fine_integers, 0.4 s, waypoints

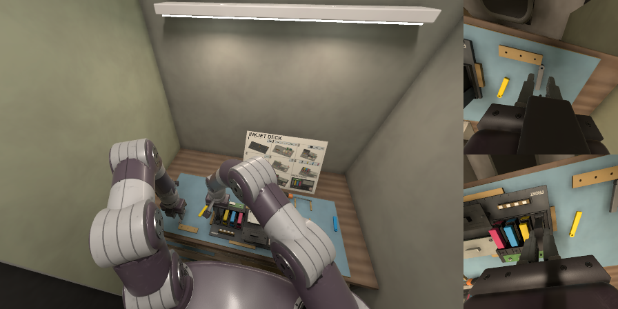R 383 142 97, 0 0 -100, 4 100 0, 15. L 340 330 69, 0 0 -100, -1 100 0, 28. Base. Camera 23 17 836, 70 13 -70, 18 -98 0
38323,14245,9669,-684,-31400,-23,1468,34024,32984,6872,120,-31402,-16,2779,0,0,0

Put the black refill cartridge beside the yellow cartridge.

38315,14254,8668,-691,-31408,-35,0,34036,32981,6865,121,-31402,-17,2832,8,-2,0
